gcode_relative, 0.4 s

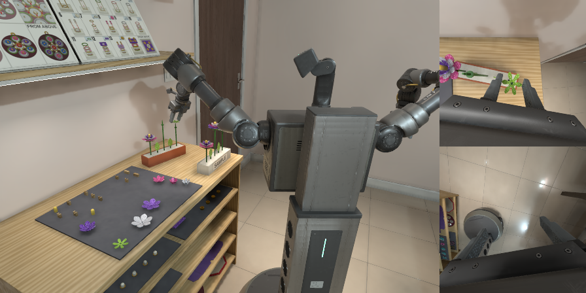R 361 -520 183, 0 0 -100, 0 -100 0, 110. L 526 598 206, 32 34 -89, 73 -68 0, 42. Base. Camera -932 370 654, 92 -1 -38, -1 -100 1

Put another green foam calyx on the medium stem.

T2 G91 G1 X0.4 Y0.2 Z-5.2 A0.0 B0.0 C0.0 S41.0
